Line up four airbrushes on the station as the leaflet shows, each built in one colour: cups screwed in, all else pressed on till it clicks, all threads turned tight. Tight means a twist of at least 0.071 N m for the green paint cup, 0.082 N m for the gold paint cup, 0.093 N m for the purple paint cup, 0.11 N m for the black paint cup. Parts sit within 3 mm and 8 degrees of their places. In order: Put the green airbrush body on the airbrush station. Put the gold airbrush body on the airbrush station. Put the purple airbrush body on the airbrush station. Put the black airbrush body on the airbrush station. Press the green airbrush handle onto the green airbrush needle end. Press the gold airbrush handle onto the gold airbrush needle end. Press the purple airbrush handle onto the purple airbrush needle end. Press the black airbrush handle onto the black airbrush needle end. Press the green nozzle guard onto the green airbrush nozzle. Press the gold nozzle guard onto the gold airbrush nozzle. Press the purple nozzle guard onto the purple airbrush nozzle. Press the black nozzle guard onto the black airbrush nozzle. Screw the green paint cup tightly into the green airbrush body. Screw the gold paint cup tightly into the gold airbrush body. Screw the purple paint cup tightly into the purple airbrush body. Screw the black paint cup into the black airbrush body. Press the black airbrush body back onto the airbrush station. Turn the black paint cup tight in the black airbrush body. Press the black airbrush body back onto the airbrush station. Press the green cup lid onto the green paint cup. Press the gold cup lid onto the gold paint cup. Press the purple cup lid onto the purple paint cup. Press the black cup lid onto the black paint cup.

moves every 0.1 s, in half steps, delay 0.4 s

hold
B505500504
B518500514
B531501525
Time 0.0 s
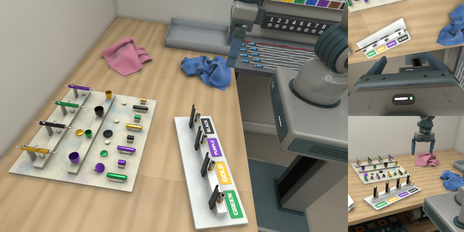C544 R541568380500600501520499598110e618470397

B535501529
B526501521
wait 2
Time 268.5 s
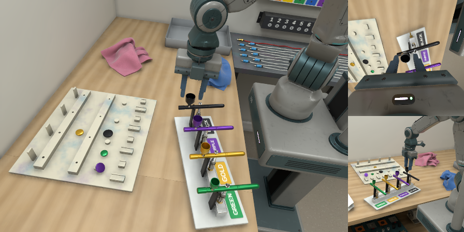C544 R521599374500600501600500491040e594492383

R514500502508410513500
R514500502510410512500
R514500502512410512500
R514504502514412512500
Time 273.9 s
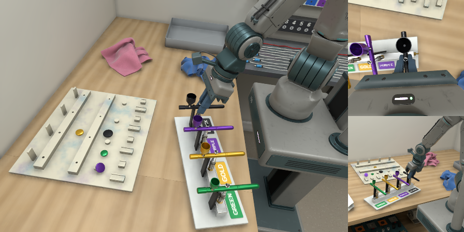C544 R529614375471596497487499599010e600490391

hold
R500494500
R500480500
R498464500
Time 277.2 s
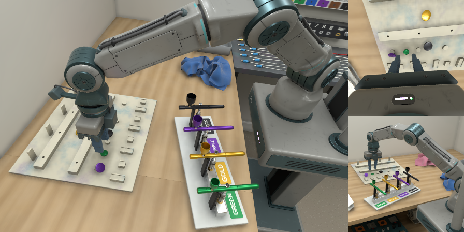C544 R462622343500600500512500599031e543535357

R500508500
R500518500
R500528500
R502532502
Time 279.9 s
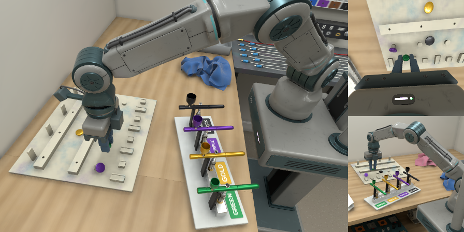C544 R467618340500600500511500599019e548530356

R595476453500490500500
R602490450500490498500
R604496450500490498500
R604498448500488500500
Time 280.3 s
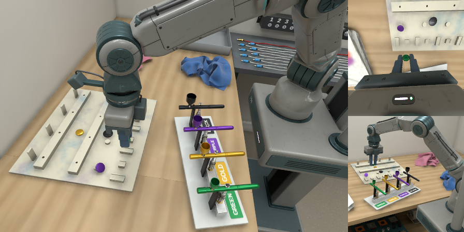C544 R482603333500600500505500600019e562517356

R604496448500488500500
R599494452500490498500
R593496454500490498500
R575496464500492500500
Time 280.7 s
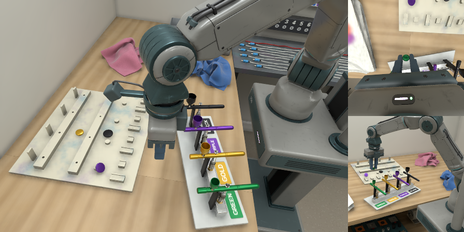C544 R502600322500600500498500600019e577508355

R553496474500494500500
R524498488
hold
R500500500
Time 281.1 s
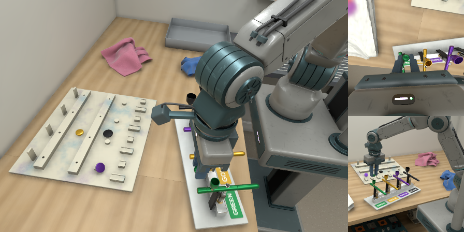C544 R523599311500600500490500599019e588503357

hold
hold
R500502502
R499506504
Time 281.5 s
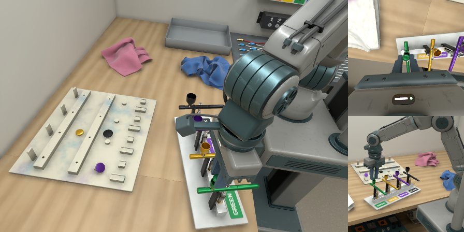C544 R529598308500600500487500599019e591502357

R497508504
R498510502
R500512500
R502514500
R500514500
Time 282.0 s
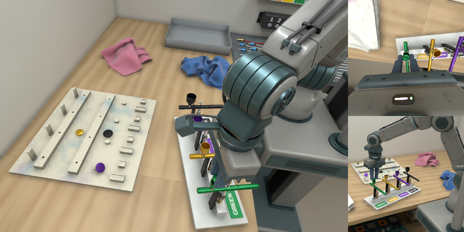C544 R529599308500600500487500599019e591502357

R500514500
R500516500
R500516500
R500512500
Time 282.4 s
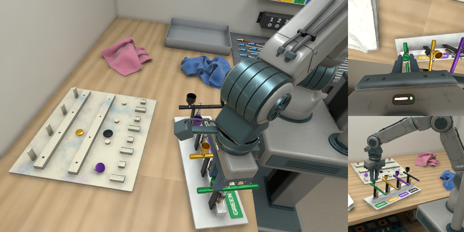C544 R529601308500600500487500599019e590502357

R502506500
R502500500
R502494500
hold
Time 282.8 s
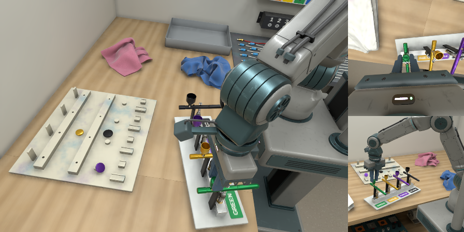C544 R529602308500600500487500599019e590503356

hold
R502498500
hold
hold
hold
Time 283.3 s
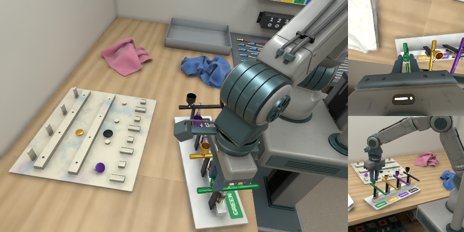C544 R529602308500600500487500599019e590502357

R500500500
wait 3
R502500500500500500513
hold
hold
R498492502
R495480503500500500503
R482474509498502500500
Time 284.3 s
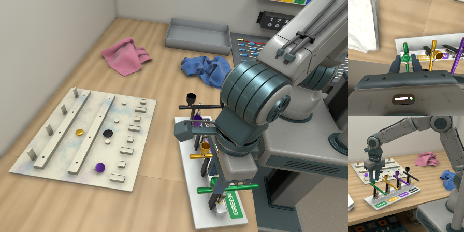C544 R529602308500600500487500599032e590503356

R464474520
R442484533500504500500
R422494544502506500500
R410502552502508500500
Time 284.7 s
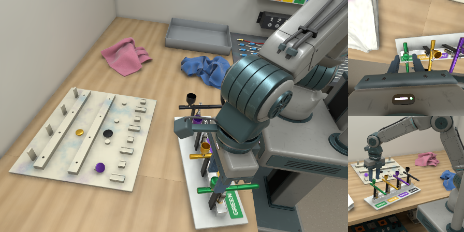C544 R529599309500600500487500599035e591502357

R404504555500508500500
R404502555500508500500
R402502555500508500500
R404502555500508500500
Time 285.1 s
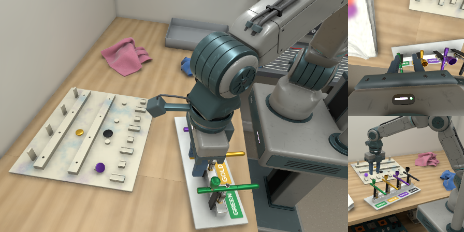C544 R516597316500600500490500600035e586503358

R404502555500508502500e441534498
R404500555500508502500e439538500
R404500553500508502500
R406506553500508500500
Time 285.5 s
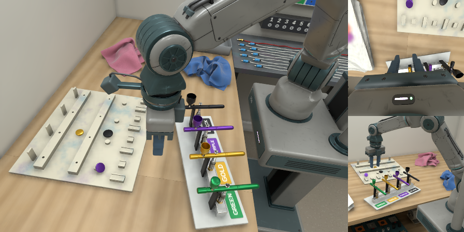C544 R496597328501600500496500600035e574508358

R410518552500508500500
R415534549502508502500
R420550546502506502500
R422560542500506502500
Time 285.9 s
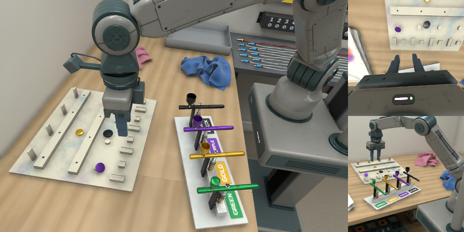C544 R479597338501600500501500600035e561516359

R424568542500506500500
R428570541500506500500
R433568538500506502500
R444556531
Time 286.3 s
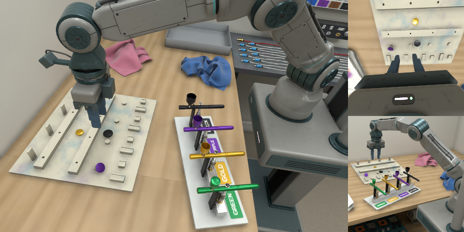C544 R459605350500600501507499600035e546528362

R458540523500504502500
R475522514
hold
R498500502
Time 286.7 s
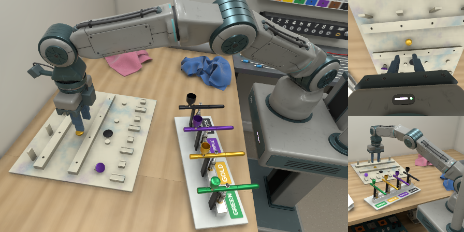C544 R445619358501600501512499599035e532546368

hold
hold
R500504500
R500510500
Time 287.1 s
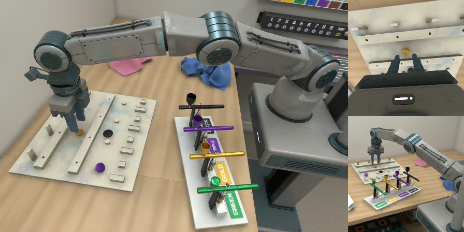C544 R440623361500600501513499599035e527556372

R498522500
R498530500
R500530502498500500500
R500524502
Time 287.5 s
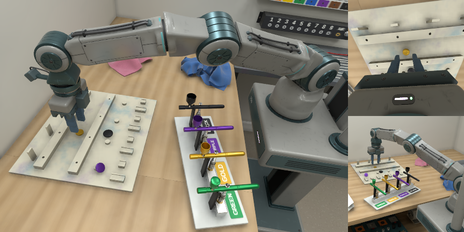C544 R440624361500600501513499599035e527556372

R500518502
R500514500
hold
R500502500
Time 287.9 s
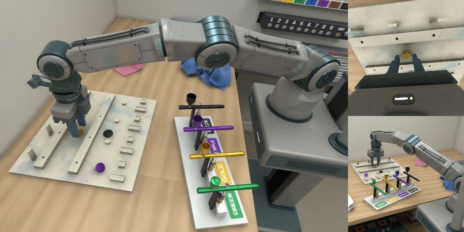C544 R440629361500600500513500599035e526558372

R500500500500500500465
hold
hold
hold
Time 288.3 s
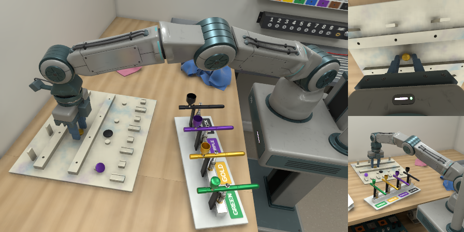C544 R440632361500600500513500599035e526559372

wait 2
R500494500
R502486500
R506470499
R513456496
R526440490500498500500
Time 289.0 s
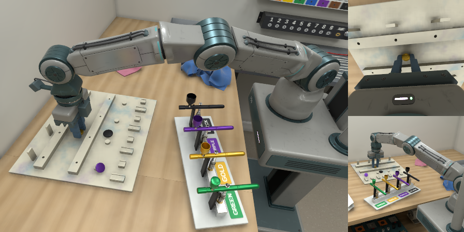C544 R440632361500600500513500599022e526559372

R543432487500496498500e542426477
R560424480500494500500
R569424477500494500500
R573422478500494500500
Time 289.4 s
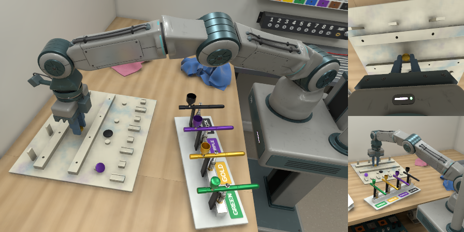C544 R441626360500600500513500599022e527555371

R575426478502494498500
R580438473502492498500
R586454472500492498500
R592472471500492498500
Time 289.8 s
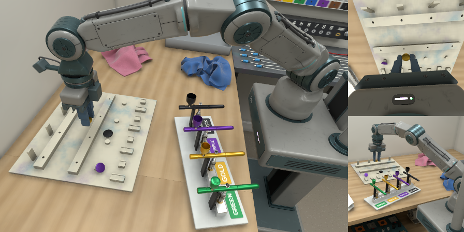C544 R452612356500600500509500600022e538536366

R598486470500492500500
R603496464500492500500
R603498466500492500500
R603498466500492498500
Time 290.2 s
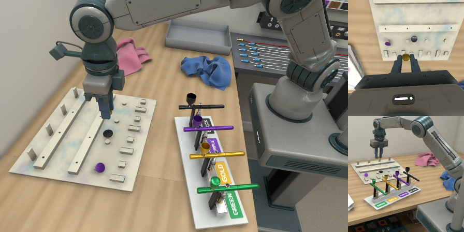C544 R468599351500600500504500600022e553520364

R603498466500490498500e572462508
R603496464500490500500
R603496466500492500500
R598494470500492498500
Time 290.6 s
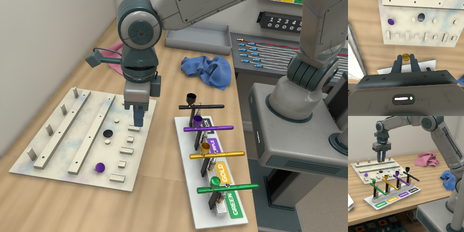C544 R489597343499600500498500600022e569508364

R590496470500492498500
R571496475500494498500
R549498484500496500500
R526498492
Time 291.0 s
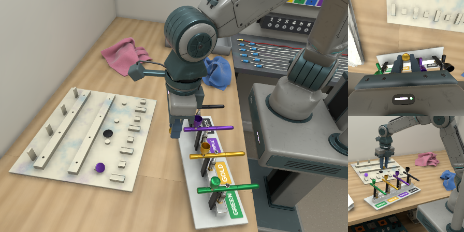C544 R510597336499600500492500600022e584500367

hold
hold
hold
hold
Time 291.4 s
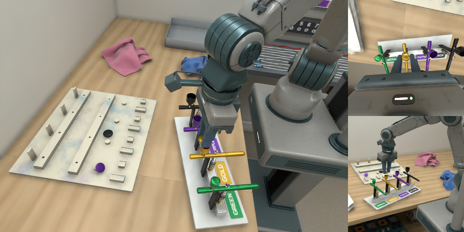C544 R525596331500600500487500599022e592496371

R500506500
R500512500
R500518500
R500518500
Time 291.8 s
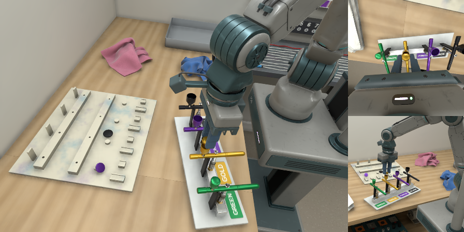C544 R527596330500600500487500599022e593496371

R500518500
R500516500
R500516502
R500518502
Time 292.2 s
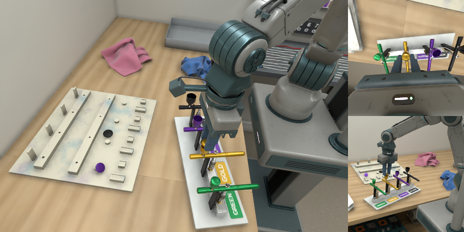C544 R527599330500600500487500599022e592496370

R500512502
R500506502
R500500500
R500494500
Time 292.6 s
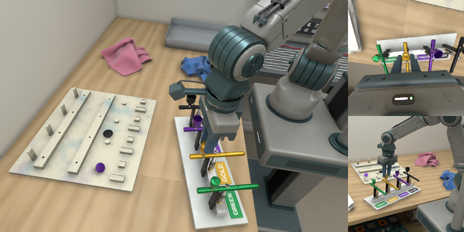C544 R527600330499600500487500599022e591497369

R500492502
hold
hold
R500500500
hold
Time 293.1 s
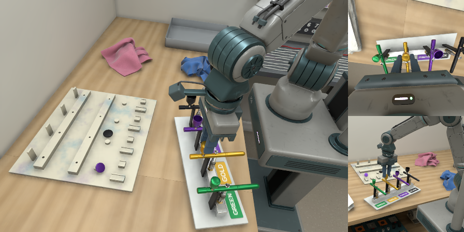C544 R527601330500600500487500599022e591497369

hold
hold
R500498502500500500513
hold
hold
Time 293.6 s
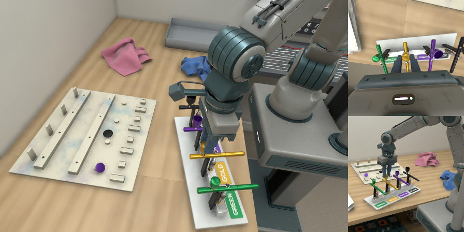C544 R527601330500600500487500599022e591497369

R502502500
R500496500
R498484500500496500500
R490474500502488502503
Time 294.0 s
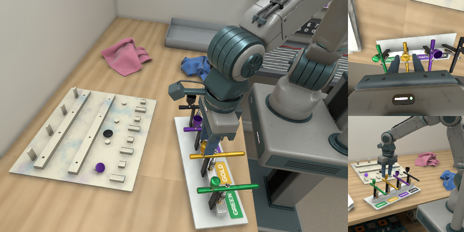C544 R526600330500600500487500599035e591497370

R475474502503470505500
R455482501507448509500
R435492499510426514500
R423500499514412516500
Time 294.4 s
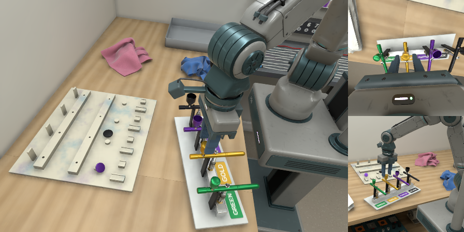C544 R526598330500600500485500599037e592496370

R417502500515406517500
R415502500517404517500
R415500500522404516500
R415500500526404514500
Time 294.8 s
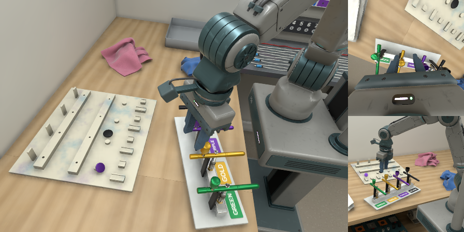C544 R516595330492600504447492584038e589497370

R415500498530404515500e466520486
R417506498532406513500e466522486
R421520499534412514500
R421542501537416512500
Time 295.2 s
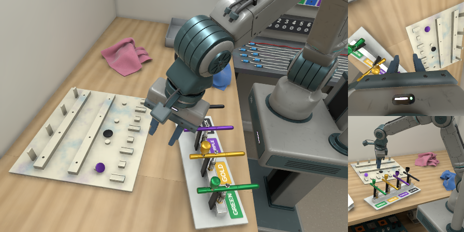C544 R498595331477597507407476529038e581501367

R425564500539420510500
R429580498539424510500
R433588499537428510500
R441582498533438508500
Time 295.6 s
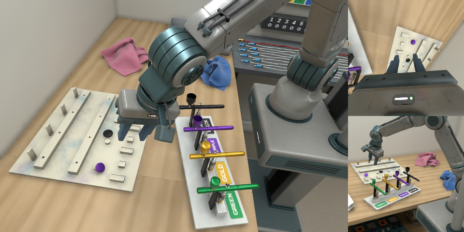C544 R481598331464593510413470461038e573506365

R455562501525454506500
R472540499517470505500
R488518500508484503500
hold
